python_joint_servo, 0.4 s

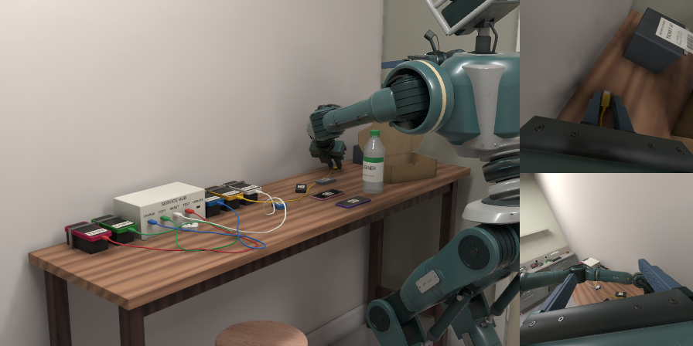R joints 34 26 -5 132 -97 68 -6, 410 -73 372, 38 92 -7, 92 -38 -5, 110. L joints 70 6 -86 44 -78 38 -38, 646 -58 18, 32 -63 -71, -88 -47 2, 21. Torso joints 272. Base. Camera -1135 1510 599, 79 -56 -25, -58 -82 0
right.servo_j([0.598, 0.451, -0.084, 2.297, -1.697, 1.194, -0.098])
right.gripper.move(0.110)
left.servo_j([1.225, 0.106, -1.508, 0.772, -1.353, 0.667, -0.661])
left.gripper.move(0.021)
torso.move(0.272)
base.move(0.000, 0.000, 0.000)

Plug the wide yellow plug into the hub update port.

right.servo_j([0.598, 0.450, -0.084, 2.296, -1.696, 1.194, -0.100])
left.servo_j([1.214, 0.096, -1.497, 0.747, -1.343, 0.670, -0.696])
